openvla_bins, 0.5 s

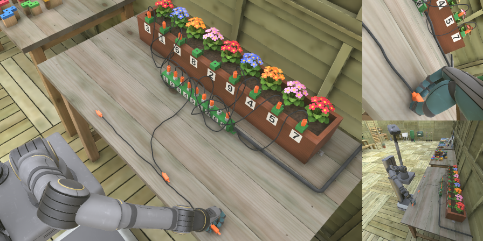R 102 333 1030, 17 73 66, 73 -54 41, 19, tips 13 21 104, 18 51 106, 3 54 105. Base. Camera 1035, 0 -61 -79

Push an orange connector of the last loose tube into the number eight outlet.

128 128 128 128 126 127 0 128 132 128 128 124 128 128 123 128 128 128 128
